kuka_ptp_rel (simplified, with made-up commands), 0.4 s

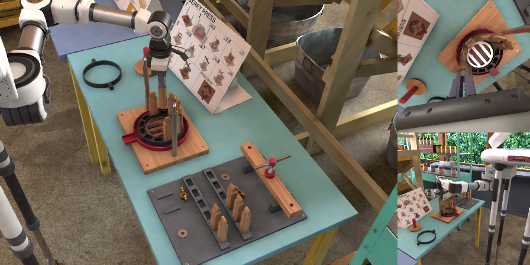R joints -77 97 91 113 84 86 -6, 668 155 175, 0 0 -100, -50 -87 0, 6. Torso joints 681. Base. Camera 276 -909 1135, 31 61 -73, 91 -42 3

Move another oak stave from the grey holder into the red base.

PTP_REL {A1 0.13, A2 -0.98, A3 1.68, A4 0.10, A5 1.57, A6 -1.16, A7 -0.16}
GRIP(0.0)
